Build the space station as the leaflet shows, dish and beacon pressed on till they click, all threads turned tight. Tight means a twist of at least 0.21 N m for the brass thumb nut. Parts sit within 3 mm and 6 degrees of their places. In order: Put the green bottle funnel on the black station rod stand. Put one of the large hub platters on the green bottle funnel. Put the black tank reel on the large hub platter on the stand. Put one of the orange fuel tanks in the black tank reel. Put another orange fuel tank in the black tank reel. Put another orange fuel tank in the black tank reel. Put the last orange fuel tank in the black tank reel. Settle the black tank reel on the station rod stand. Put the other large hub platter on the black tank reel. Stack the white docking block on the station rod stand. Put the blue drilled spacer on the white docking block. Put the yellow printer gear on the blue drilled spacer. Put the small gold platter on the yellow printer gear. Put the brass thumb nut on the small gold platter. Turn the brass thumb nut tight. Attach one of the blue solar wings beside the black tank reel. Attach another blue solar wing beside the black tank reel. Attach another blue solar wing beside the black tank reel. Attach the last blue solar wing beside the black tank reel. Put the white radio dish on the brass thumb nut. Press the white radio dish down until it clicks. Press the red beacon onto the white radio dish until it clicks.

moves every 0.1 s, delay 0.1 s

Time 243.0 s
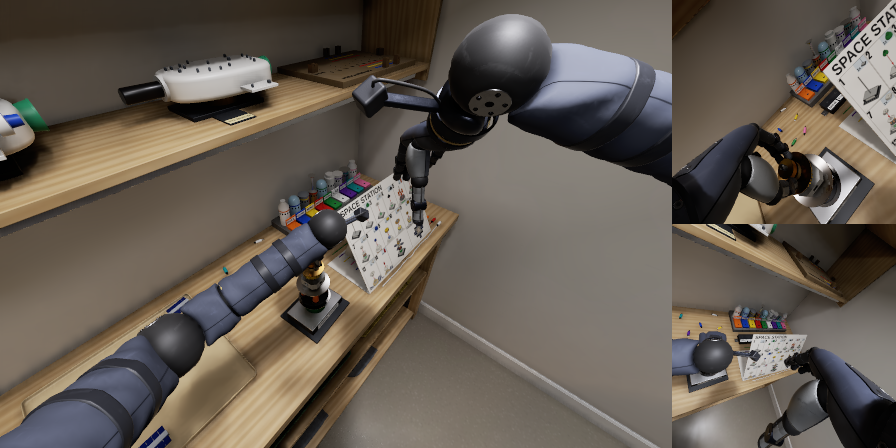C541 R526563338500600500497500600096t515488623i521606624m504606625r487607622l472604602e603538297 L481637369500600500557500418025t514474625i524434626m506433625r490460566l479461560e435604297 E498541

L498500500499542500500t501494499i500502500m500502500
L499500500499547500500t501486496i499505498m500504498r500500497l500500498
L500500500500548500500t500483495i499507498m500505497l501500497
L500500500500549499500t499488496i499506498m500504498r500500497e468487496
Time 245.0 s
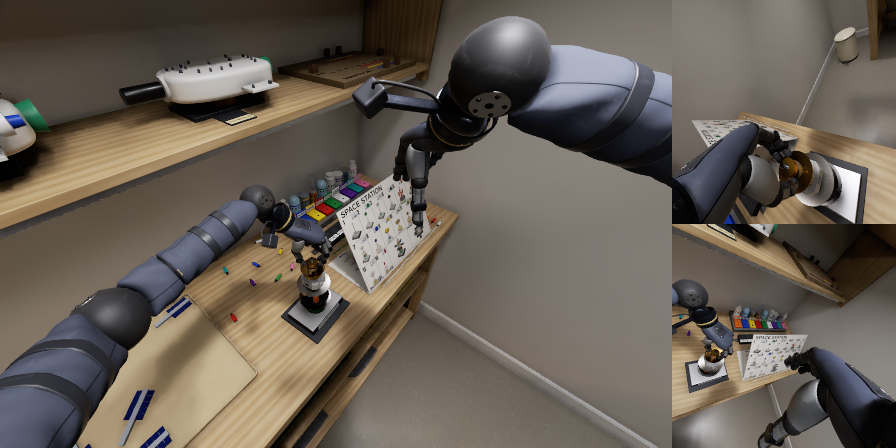C541 R526563338500600500496500600096t515488623i521606624m504606625r487607622l472604602e604538297 L481638369499600499405499470029t515475625i525431625m506431625r490460559l478461553e416593299 E498541

L501500500500454499500t500501500m500499500r500500504l500500503
L501500500500453500500r500500504l500500503
L500499500500453500500r499499503l500499503
L500500500500452500500r500500502l501500502
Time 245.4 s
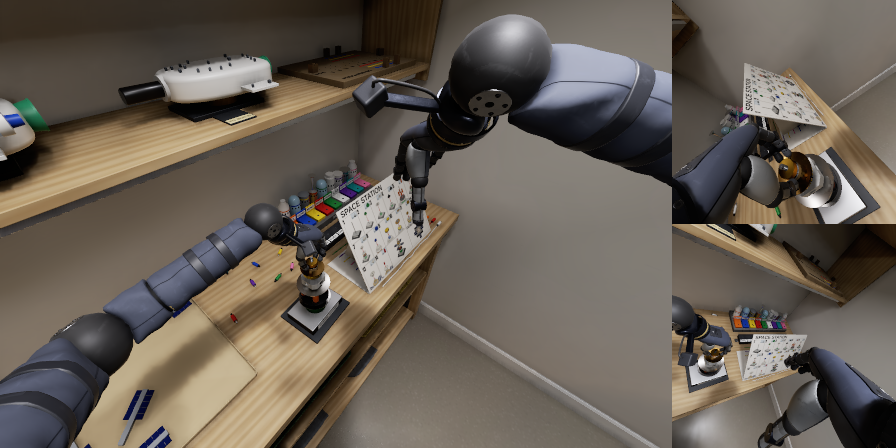C541 R526563338500600500497500600096t515488623i521606624m504606625r487607622l472604602e603538297 L482637369500600500438500422031t515476624i524430625m506430625r491460562l478461556e411599293 E498541

L501500500500451500500r500500502l501500502
L501500500499451500500m500500501e536507507
L501500501499451501500l500500501e539500511
L500500500499456501500t500495500i500504500m500504500
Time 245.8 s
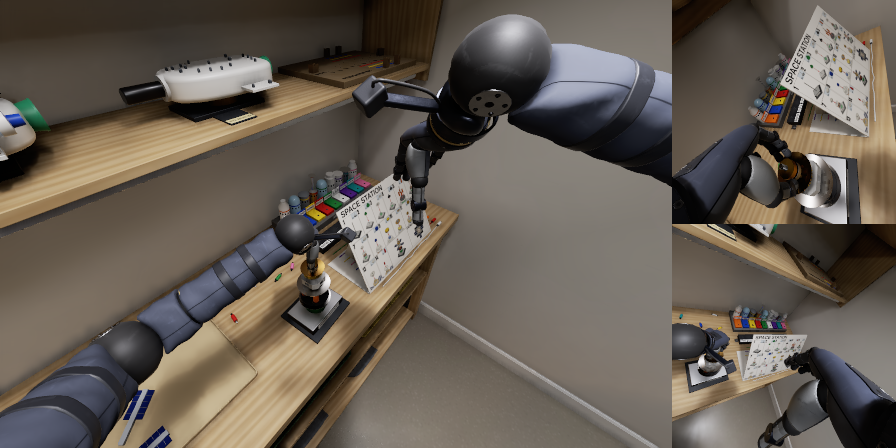C541 R526563338500600500497500600096t515488623i521606624m504606625r487607622l472604602e603538297 L482637369501600500513500401031t515476624i524430625m506430625r490460565l479461559e422604294 E498541

L500500499499465501500m500505500
L500500499499481501500i500504500m500505500
L500500500500503501500t501497499i500501500m500501499
L499501500500523501500t501490497i499503499m500504498r500500498l500499498
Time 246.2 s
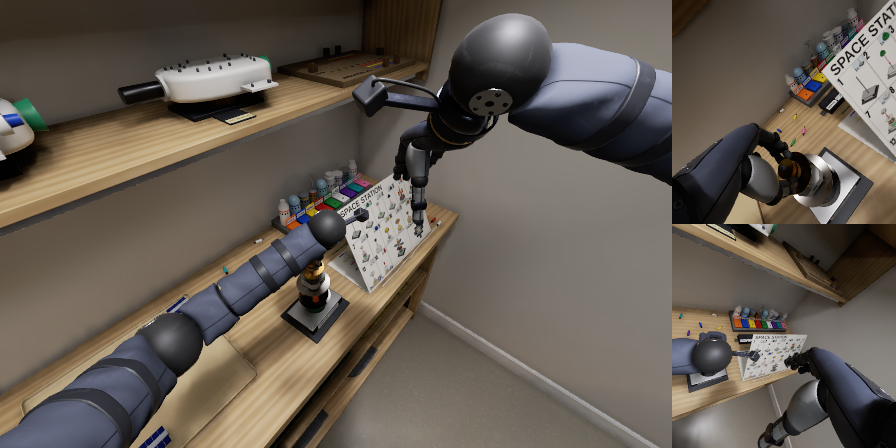C541 R526563338500600500497500600096t515488623i521606624m504606625r487607622l472604602e603537297 L482637369501600500558500419025t514473625i524433625m506433626r490460566l479461560e435604297 E498541

L499501500500538500500t502484495i499506498m500507497r500500497l501500497e464498494
L499500500500546500500t501482495i499506498m500508497l501500497
L498500500500548500500i499506498r500500497l501500497
L499500500500549500500t499482494i499506498m499508497r500500497
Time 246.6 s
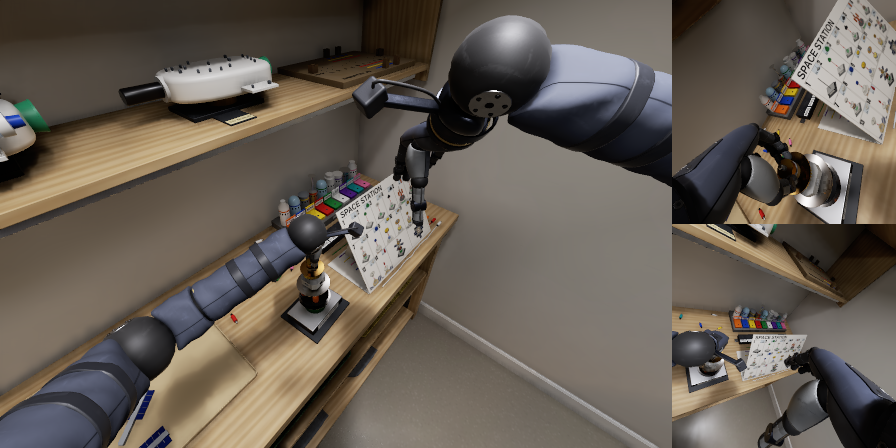C541 R526563338500600500497500600096t515488623i521606624m504606625r487607622l472604602e603538297 L482637369500600500522500403021t517471624i523436624m506434625r490460563l479461557e422603295 E498541

L499500501500549500500t498482494m499509497l500500498
L499500501500548499500r500500497l500500498
L499499502500547499500l500500498
L499500502500546499500
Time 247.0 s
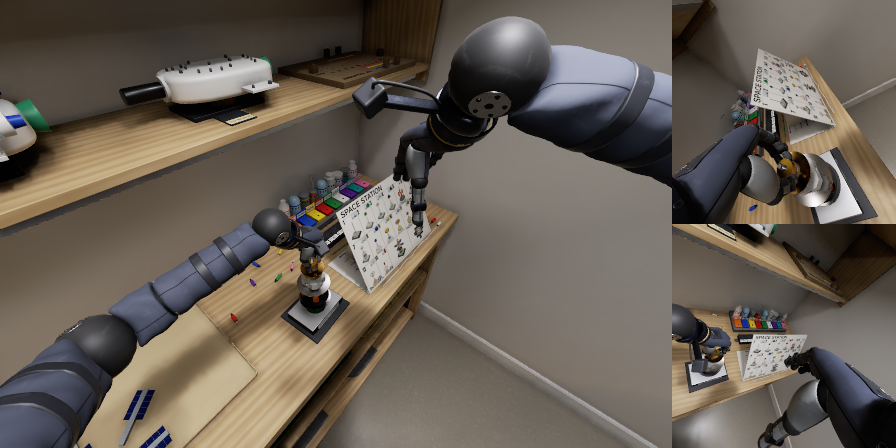C541 R526563338500600500497500600096t515488623i521606624m504606625r487607622l472604602e603538298 L482638369499600500445499416020t517470624i523436624m506434625r491460560l479461554e412599294 E498541

L499500502500546499500t497483495r499499498l500499498
L500499502500547500500
L500500503500548500500
L500500503500546499500t497489497i500504499m500505498
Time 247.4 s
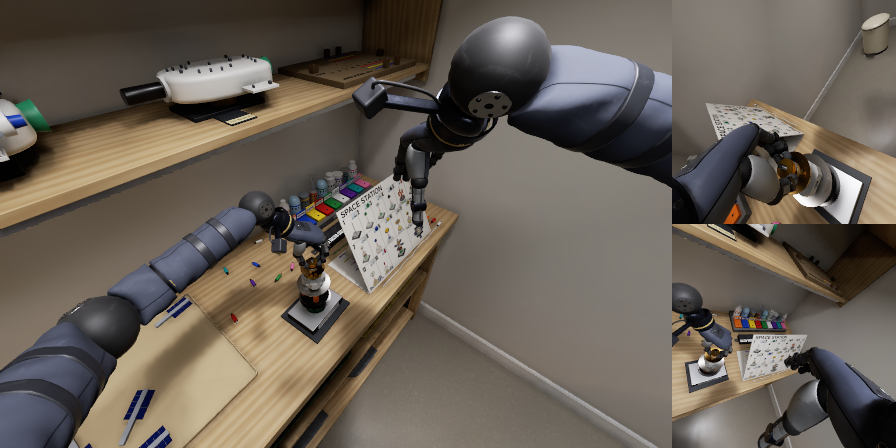C541 R526563338500600500497500600096t515488623i521606624m504606625r487607622l472604602e603538298 L482638369499600500405499470020t517470624i523436624m506434625r490459557l479460552e415593299 E498541

L501499502500537499500t499497499i500501500m500501500
L501499502500526499500t500501500i500499500m500499500r500500501l500500501
L501499501500513499500t500502500i500498500m500498500
Lt499502500i500497500m500497500
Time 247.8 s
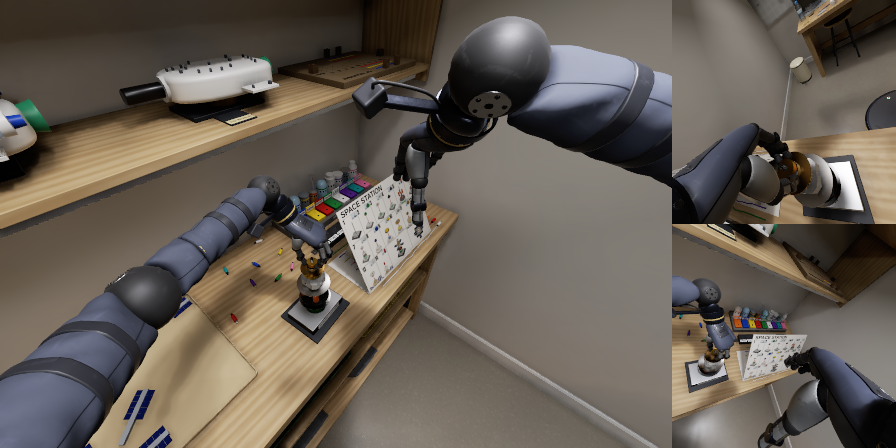C541 R526563338500600500497500600096t515488623i521606624m504606625r487607622l472604602e603538297 L481638369500600500403500523022t519472624i523435625m506434625r490459557l478460552e430586306 E498541

L501499500500501500500
Li500499500
Lt498500500i500501500
hold
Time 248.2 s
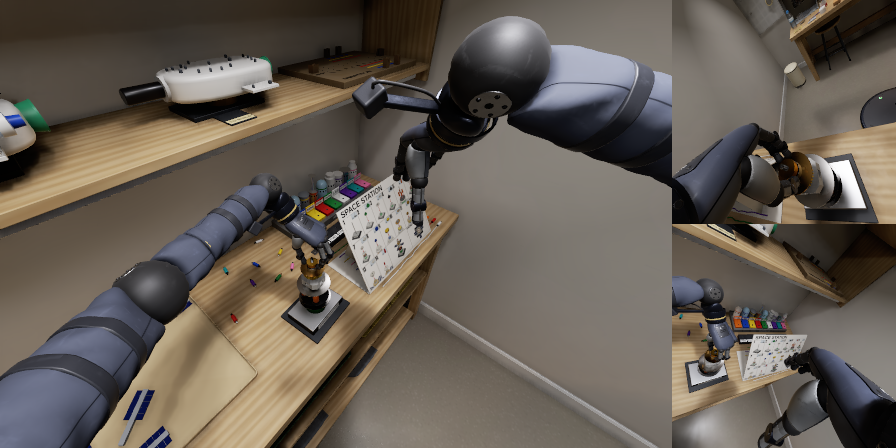C541 R526563338500600500497500600096t515488623i521606624m504606625r487607622l472604602e603538297 L482637369500600500404500527028t518474624i523432625m506431625r490459558l478460553e432585307 E498541

L500500500t498500499
L500500500500493500500t499499499
L500500500500483500500t499499499
L499501500500470501500
L499500500500459500500t499498500e459518482
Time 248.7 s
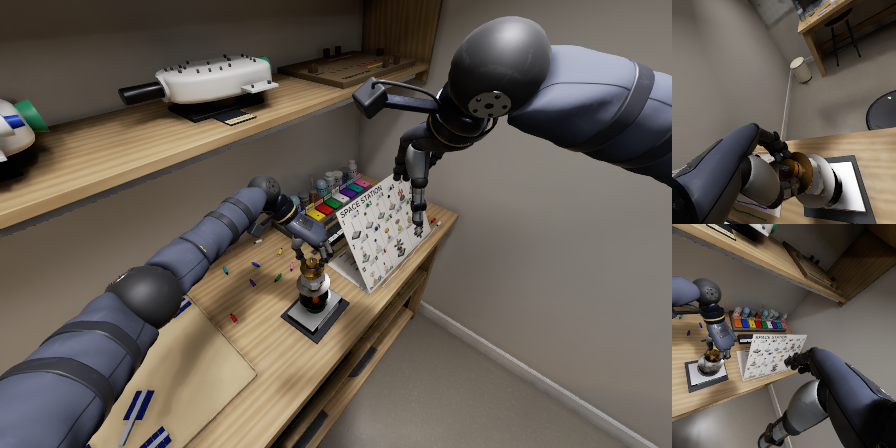C541 R526563338500600500497500600096t515488623i521606624m504606625r487607622l472604602e603538297 L482637369500600500401500515028t517475624i523433625m506431625r490459558l478460553e427587305 E498541

L499500499500454500500t500498500
L500500498500454499500e473517481
L501500499500454499500t501500500i499501500e486520483
L501499500500454499500
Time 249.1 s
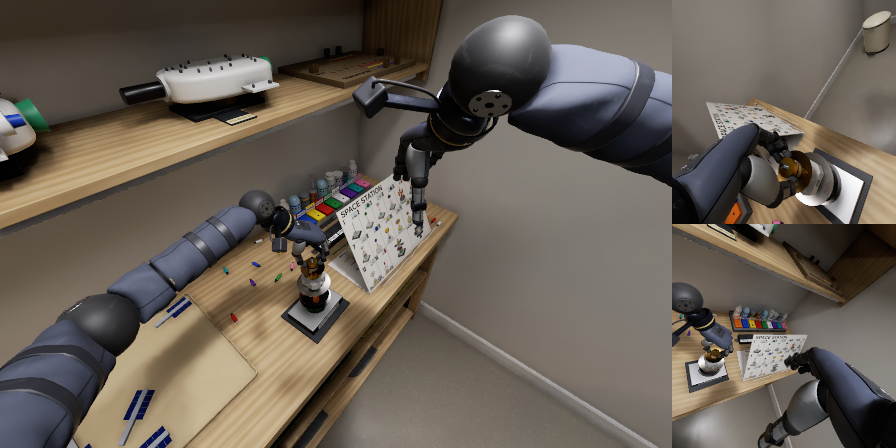C541 R526563338500600500496500600096t515488623i521606624m504606625r487607622l472604602e604538297 L482638369499600500412499453027t516474624i523433625m506431625r490459558l478460553e413594297 E498541

L501499501500453500500
L500500500500452500500i500501499
L500500500500452500500
L501500501500452500500t501499500
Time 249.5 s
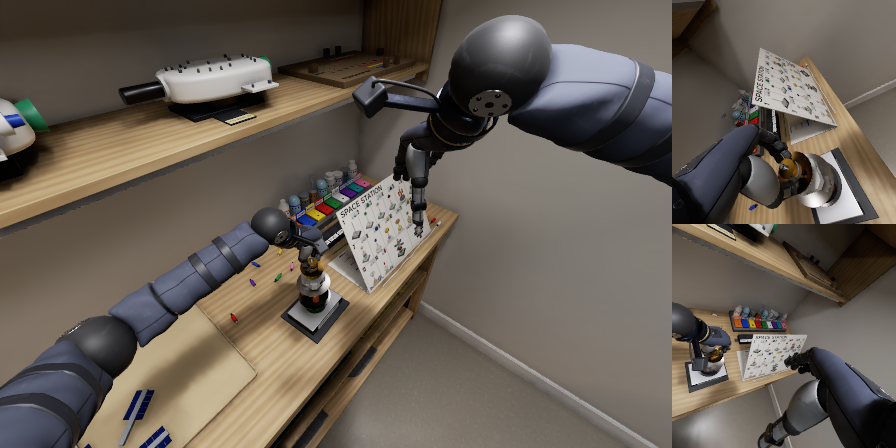C541 R526563338500600500497500600096t515488623i521606624m504606625r487607622l472604602e603538297 L481637369500600499462500408027t517475624i523434625m506431625r490459558l478460553e413601293 E498541

L501500500499451500500e535506507
L500501500499451501500
L500500500500457501500t498502500i501496501m501504500r500501508l501501507e538498510
L500500500500466501500
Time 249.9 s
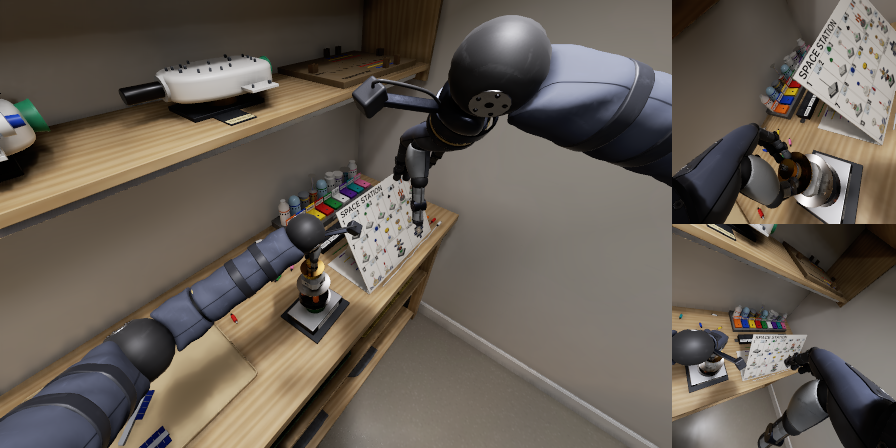C541 R526563338500600500497500600096t515488623i521606624m504606625r487607622l472604602e603538297 L482637369501600500532499405027t517475624i523434624m506431625r490459558l478460553e427604295 E498541

L499500500499484501500t498501500m500499500
L500501499499506501500t500492499i500502500m500501499r500499501l500500501
L499500499500526500500t501485497i499507499m500505498r500500497l500500497
L499500499500541500500t501481495i499509498m500508497r500500497l501500497
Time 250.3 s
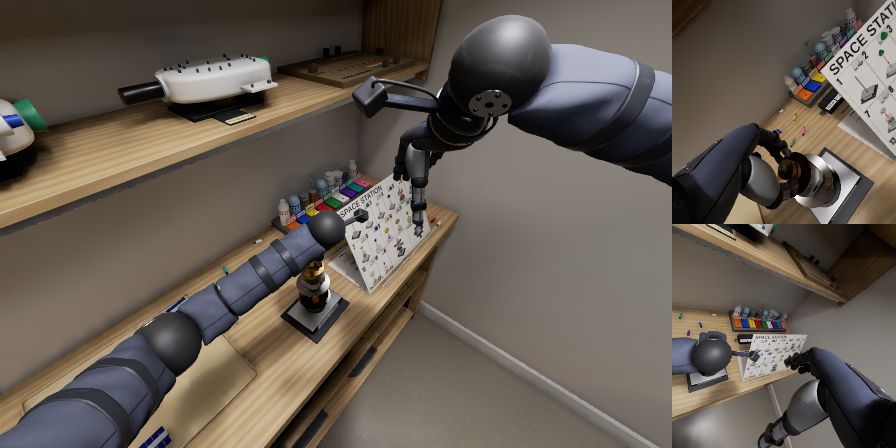C541 R526563338500600500497500600096t515488623i521606624m504606625r487607622l472604602e603538297 L482637369500600500554500416028t515475624i524430625m506433625r490460566l479461559e433604297 E498541

L498500500500549500500r500500497e457494494
L498500501500551500500t499483495i499506499m499508497r500500497l501499498
L498500501500546500500t499492498i500503500m500504499r500500499l500500499
L499499501500536500500t500501500i500499500m501500500r500500501l500500501
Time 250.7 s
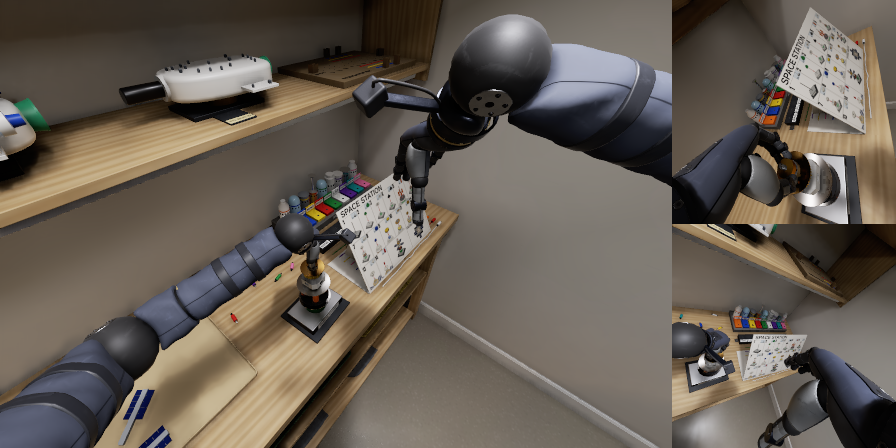C541 R526563338500600500496500600096t515488623i521606624m504606625r487607622l472604602e603538298 L482637369500600499490499401021t517471623i523435624m506434624r490460562l479460556e417602294 E498541

L499499502500523499500t500502500i500498500m501498500
L499500501500510499500m500498500l500500501
hold
hold
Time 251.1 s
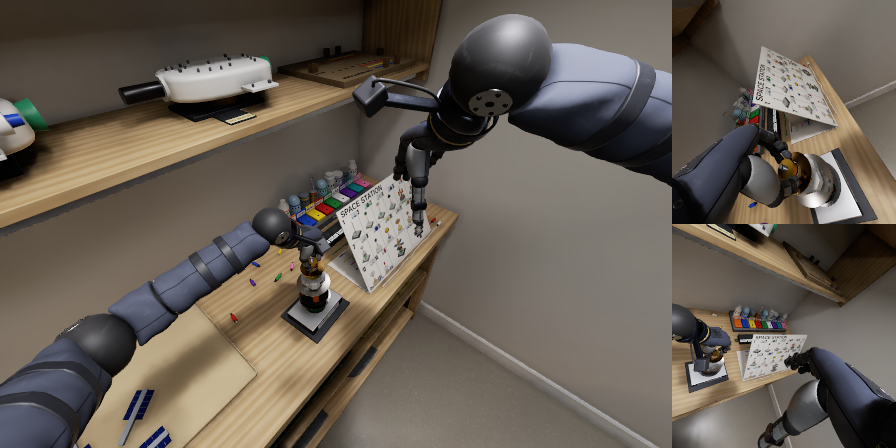C541 R526563338500600500497500600096t515488623i521606624m504606625r487607622l472604602e603538297 L482637369500600499455499411026t519474624i523433624m507433624r490460563l479460557e412599294 E498541

Lt498499500
L499500501500495500500
L499500501501485500500
L500500500501472500500t498498499
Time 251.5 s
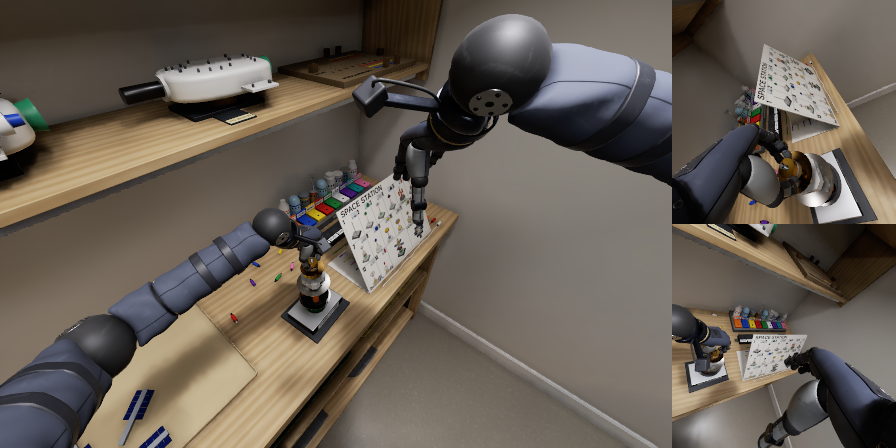C541 R526563338500600500497500600096t515488623i521606624m504606625r487607622l472604602e603538297 L481637369500600499461500408027t517474624i523433624m506432624r490460563l479460557e412599294 E498541

L500500500500459500500t498497499
L501500500500451500500i500501500e534506507
L501500500500449501500
L501499501500454501500t500502501i500497501m500503501r500500503l500500503
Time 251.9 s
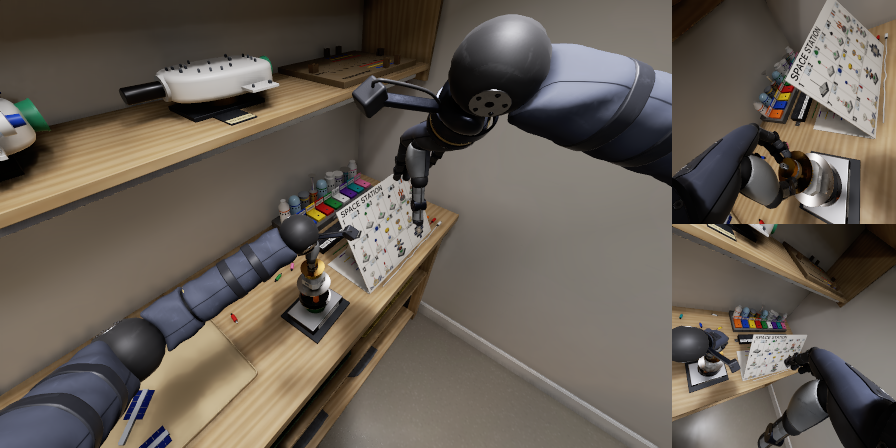C541 R526563338500600500497500600096t515488623i521606624m504606625r487607622l472604602e603538297 L481638369501600500521500402026t515473623i523433625m506432624r490460563l479460557e421603294 E498541

L501500500500464501500t501503501
L500500500500477501500m500504501
Lm500505500
L500500500500498500500t500495499i500503499m500502499
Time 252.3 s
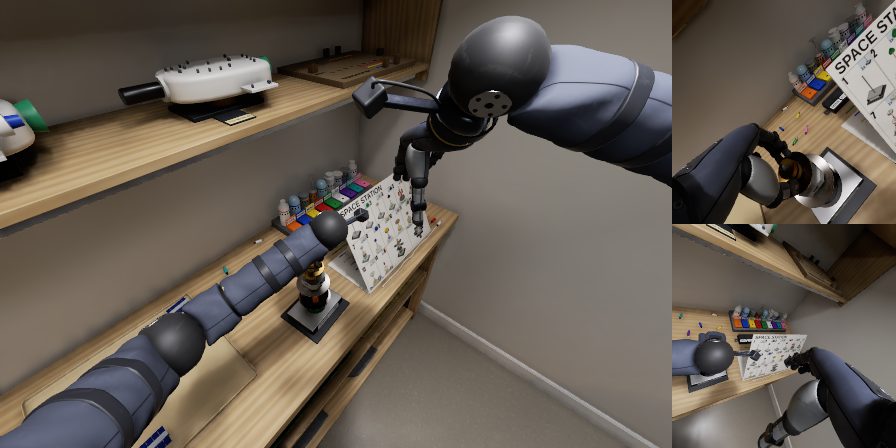C541 R526563338500600500497500600096t515488623i521606624m504606625r487607622l472604602e603538297 L481638369500600500562500421029t515476624i523430626m506435626r490460566l478461560e435604297 E498541

Lt501486497i500507498m500506497r500499498l501500498
L500499499t502478494i499511497m499509495r500500497
Li499508498l501500497
Lt501485496i499505499m499510496r500500497
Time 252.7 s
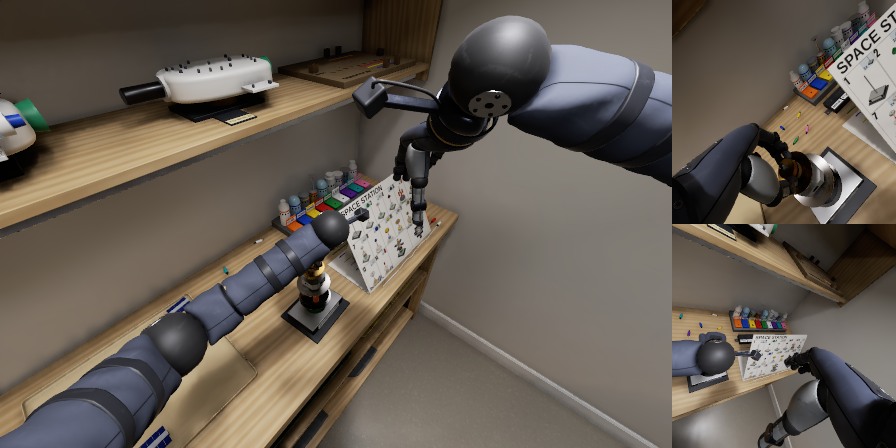C541 R526563338500600500497500600096t515488623i521606624m504606625r487607622l472604602e603538297 L481638369500600500562500422022t515472624i523435624m506435625r490460564l479460558e436604297 E498541

Lm500509497r500500497l501500498
Lr500500497l500500498
Lr500500497l500500498
hold
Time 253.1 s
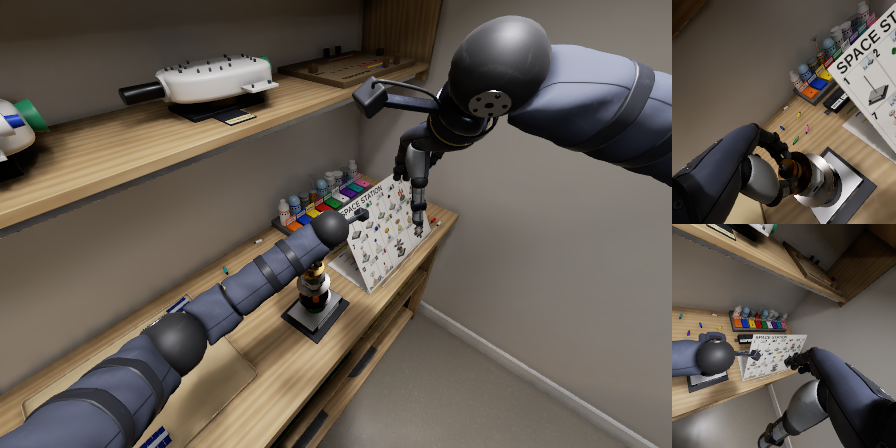C541 R526563338500600500497500600096t515488623i521606624m504606625r487607622l472604602e603538297 L481638369500600500562500422022t515472624i523435624m506436625r490460561l479460555e436604297 E498541

Lr500499497l500499498
hold
hold
L499498500t500485496r499499499l500499498
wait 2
L499498499500512500500t501481494i499506498m499510495r500499499
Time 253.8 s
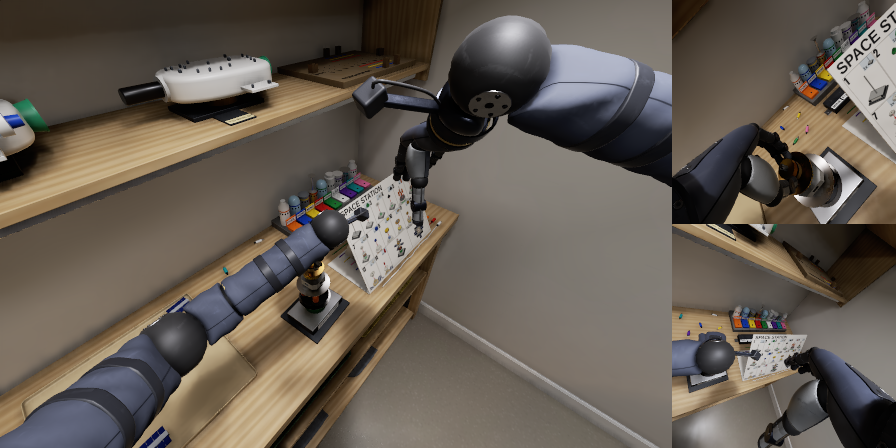C541 R526563338500600500497500600096t515488623i521606624m504606625r487607622l472604602e603538297 L481637369500600500562500422022t515473624i523435624m506436625r490459557l478459552e436604297 E498541

L499498499500524500500t501479493i499507498m499511495
L499499500500529500500t501478493i499508498m499512495r500498499e471499497
L499498500500528500500t499478493
L499498500500517500500
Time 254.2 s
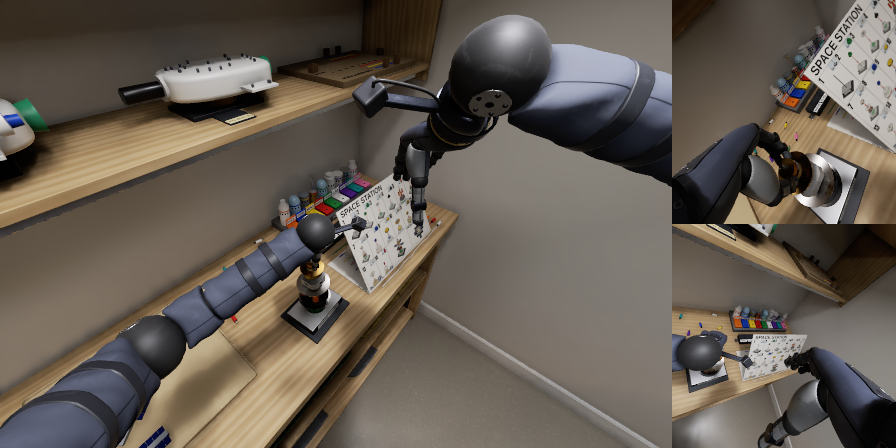C541 R526563338500600500497500600096t515488623i521606624m504606625r487607622l472604602e603538297 L481637369500600500538500408021t517472624i523436624m506436625r490458556l478459551e428604296 E498541

L499499500500506500500
hold
hold
L499498500500520499500t497479493m501510496
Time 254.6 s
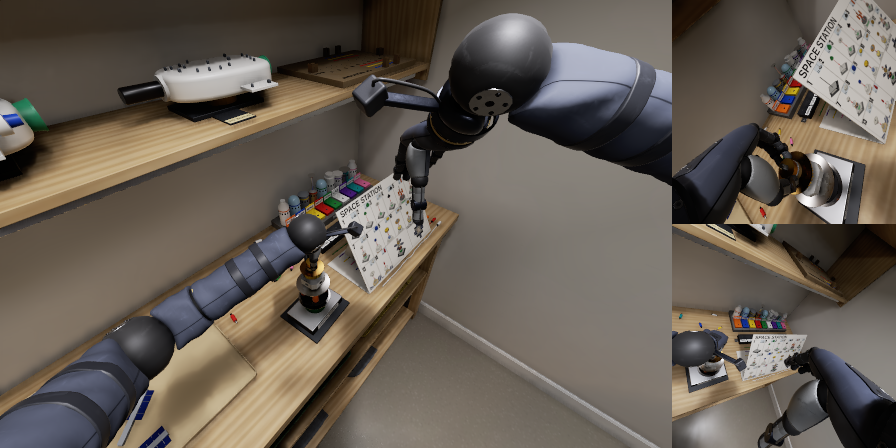C541 R526563338500600500497500600096t515488623i521606624m504606625r487607622l472604602e603537297 L481637369499600500524500403021t517472624i523436624m505437625r490457556l478459551e424603295 E498541

L499498500500536500500
L499498500501527500500
L499498500
Lt496479492m499511495
